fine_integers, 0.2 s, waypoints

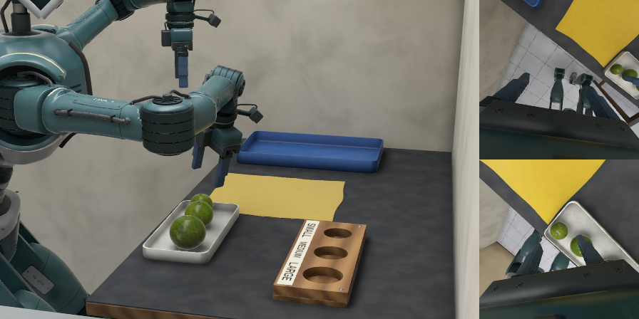R 399 -90 107, -15 25 -96, 51 -81 -30, 67. L 368 195 256, 0 0 -100, 0 -100 0, 110. Base. Camera 226 -1685 606, 14 95 -28, 99 -15 0
39937,-9013,10701,-27370,-7900,1091,6724,36810,19504,25572,-31415,-9,12,11000,0,0,0

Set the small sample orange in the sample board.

39472,-8236,7901,-27380,-7881,1098,6724,36812,19501,25583,-31416,-10,9,11000,-26,6,-3
